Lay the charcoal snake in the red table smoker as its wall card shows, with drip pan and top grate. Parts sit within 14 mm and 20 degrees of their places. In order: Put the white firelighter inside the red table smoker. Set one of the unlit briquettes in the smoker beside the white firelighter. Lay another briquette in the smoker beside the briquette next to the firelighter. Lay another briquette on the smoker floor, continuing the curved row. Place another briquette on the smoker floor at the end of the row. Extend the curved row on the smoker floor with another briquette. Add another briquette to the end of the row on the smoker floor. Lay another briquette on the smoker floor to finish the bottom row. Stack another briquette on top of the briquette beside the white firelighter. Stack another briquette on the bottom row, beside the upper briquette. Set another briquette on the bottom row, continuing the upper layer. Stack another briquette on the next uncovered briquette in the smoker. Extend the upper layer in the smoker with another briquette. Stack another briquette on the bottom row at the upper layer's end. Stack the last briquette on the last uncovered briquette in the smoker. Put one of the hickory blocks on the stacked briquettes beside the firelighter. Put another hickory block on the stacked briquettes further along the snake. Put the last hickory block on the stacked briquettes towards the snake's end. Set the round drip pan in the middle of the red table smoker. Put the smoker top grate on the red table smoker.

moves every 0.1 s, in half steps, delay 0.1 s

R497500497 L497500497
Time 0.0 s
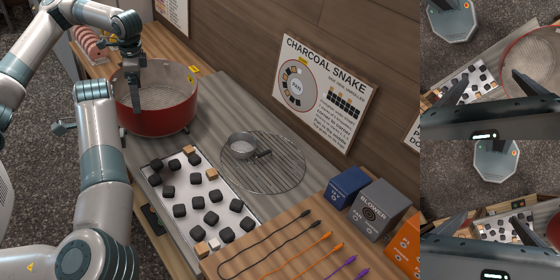C544 R445674389500600499485501599128e460621305 L444683486500600500486500599128e375629533

R497494497 L497494497
R500484500e503488512 L500484500e504488500
R501468503e504472511 L501468503e504470500
R498448499e502454510 L498448499e504452500
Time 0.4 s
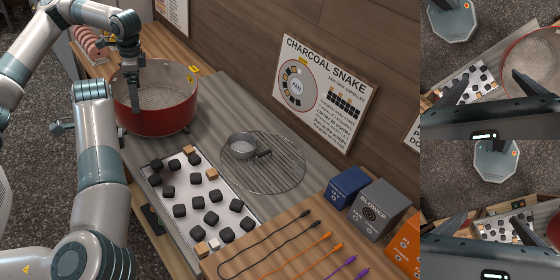C544 R445672389500600499485501599128e460619306 L444681486500600500485500599128e375627533

R495434496e500444509 L497432497e505444498
R495434496e500446509 L496432494e505446498
R495440496e502450510 L496438494e505450498
R497448497e504456511 L498446495e504454500
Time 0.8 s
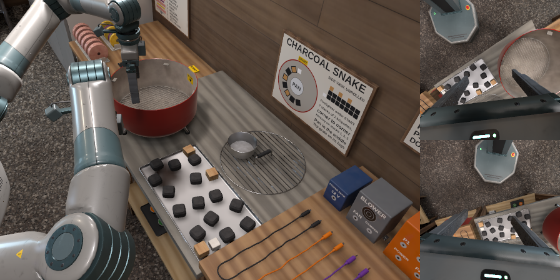C544 R445662389500600499485500599128e460612306 L444671487500600500486500599128e375620533

R499452497e506456511 L497450497e504456500
R499452497e506456511 L499450497e505454502
R499450497e506452511 L497448497e504452502
R497452497e506454511 L497452497e504452502
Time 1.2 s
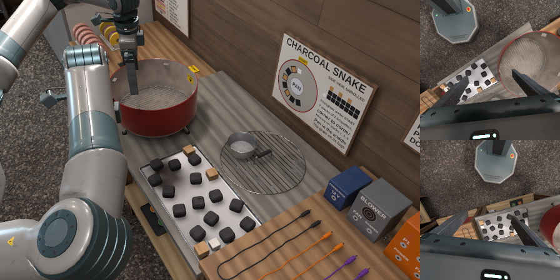C544 R446653389500600499485501599128e460601306 L444662486500600500486500599128e375609533

R497466497e506466511 L497464497e504464502
R497482497
hold
hold
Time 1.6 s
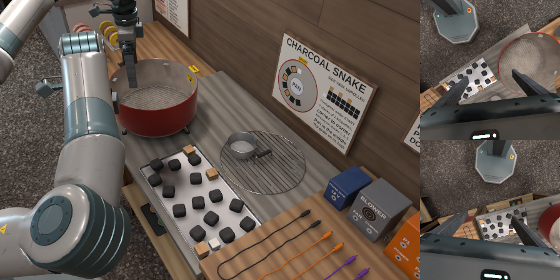C544 R445649389500600499485501599128e460596306 L444658486500600500486500599128e375604534

hold
hold
hold
B503498497
B512490486
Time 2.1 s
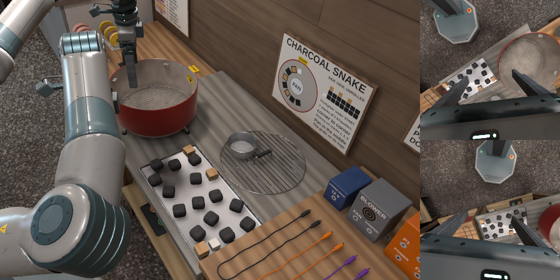C544 R446649389500600499485501599128e460596306 L444658486500600500486500599128e375604534

B524480473
B533472462
B535470458
B530473462
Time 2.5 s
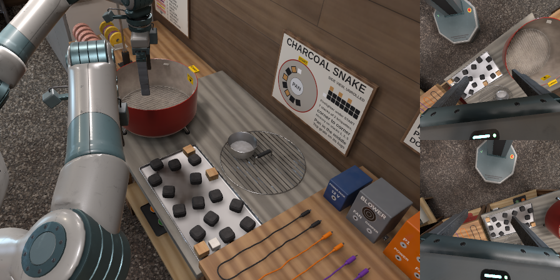C544 R458649372500600499494501600128e466597285 L465657469500600500494500600128e406603520

B518481476
hold
hold
hold
